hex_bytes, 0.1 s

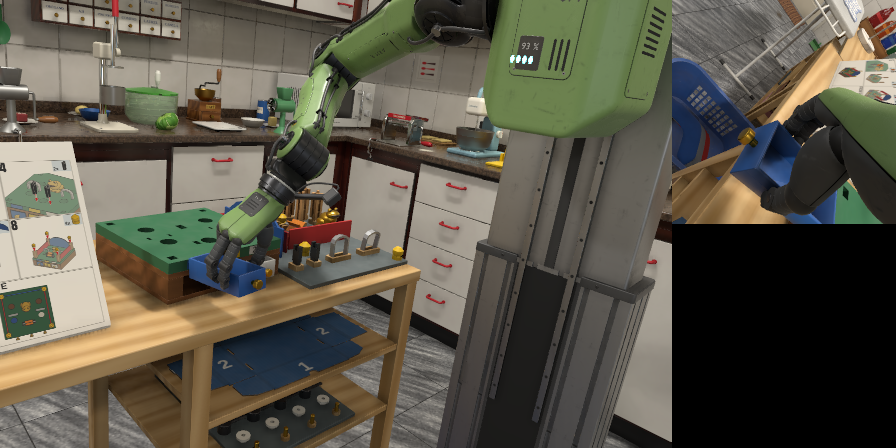R -123 338 813, -16 97 20, -63 5 -78, 52, tips 15 14 125, 24 81 125, 6 81 125, -10 43 56. Base. Camera 1225, 3 28 96, 99 -12 0

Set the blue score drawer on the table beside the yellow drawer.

7FA7EA8037FF8537D29D1800800800800800800800800800800800800800800800
